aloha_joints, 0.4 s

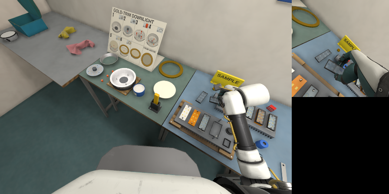R joints 2 32 122 14 -87 34, 433 -369 111, 0 0 -100, 94 -34 0, 29, tips 15 22 125, 24 66 126, 6 67 125, -10 43 56, -22 42 51. Torso joints 376. Base. Camera 72 0 646, 56 4 -83, 7 -100 0
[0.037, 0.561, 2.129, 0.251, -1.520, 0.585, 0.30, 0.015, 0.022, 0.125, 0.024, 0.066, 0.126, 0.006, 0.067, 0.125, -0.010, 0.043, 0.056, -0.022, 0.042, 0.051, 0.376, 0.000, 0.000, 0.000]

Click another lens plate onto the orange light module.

[0.028, 0.566, 2.224, 0.623, -1.473, 0.080, 0.15, 0.016, 0.034, 0.123, 0.023, 0.061, 0.124, 0.006, 0.062, 0.124, -0.010, 0.043, 0.056, -0.022, 0.042, 0.051, 0.376, 0.000, 0.000, 0.000]
